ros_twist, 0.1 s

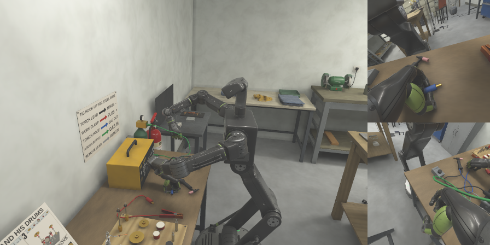R 416 -322 116, -19 -37 -91, -47 85 -25, 15, tips 17 26 107, 17 69 108, 6 43 74, -10 40 66, -21 39 60. L 385 189 -5, -7 25 -97, 97 25 -1, 7, tips 18 -27 105, 19 -54 108, 6 -43 74, -10 -40 66, -21 -39 60. Base. Camera 177 1378 947, 11 -92 -38, -99 -13 1

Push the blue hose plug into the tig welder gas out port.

right_twist: {linear: {x: 0.000, y: 0.000, z: 0.000}, angular: {x: 0.00, y: 0.00, z: 0.00}}
right_gripper: {position: 0.015}
right_thumb: {thumb_x: 0.000, thumb_y: 0.000, thumb_z: 0.000}
right_index: {index_x: 0.000, index_y: 0.000, index_z: 0.000}
right_middle: {middle_x: 0.000, middle_y: 0.000, middle_z: 0.000}
right_ring: {ring_x: 0.000, ring_y: 0.000, ring_z: 0.000}
right_little: {little_x: 0.000, little_y: 0.000, little_z: 0.000}
left_twist: {linear: {x: 0.000, y: 0.000, z: 0.000}, angular: {x: 0.00, y: 0.00, z: 0.00}}
left_gripper: {position: 0.000}
left_thumb: {thumb_x: 0.007, thumb_y: -0.108, thumb_z: -0.037}
left_index: {index_x: 0.014, index_y: 0.081, index_z: -0.050}
left_middle: {middle_x: 0.001, middle_y: 0.001, middle_z: -0.017}
left_ring: {ring_x: 0.000, ring_y: 0.000, ring_z: -0.020}
left_little: {little_x: -0.002, little_y: 0.000, little_z: -0.021}
cmd_vel: {linear: {x: 0.000, y: 0.000}, angular: {z: 0.00}}
